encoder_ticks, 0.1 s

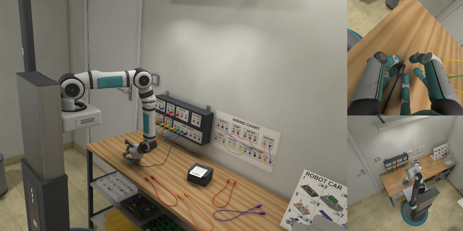R joints 21 77 98 -115 -52 114, 457 42 788, -1 76 -65, 95 -19 -24, 40, tips 0 -29 147, 27 -9 147, 17 24 147, -14 22 146, -24 -11 146. Torso joints 844. Base. Camera -532 -1284 1688, 68 65 -34, 72 -69 9
2282,2928,3161,741,1460,3341,40,0,-29,147,27,-9,147,17,24,147,-14,22,146,-24,-11,146,844,0,0,2048

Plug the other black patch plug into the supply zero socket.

2280,2934,3156,744,1457,3339,43,0,-29,147,28,-9,146,18,24,147,-19,25,148,-30,-9,148,843,0,0,2048
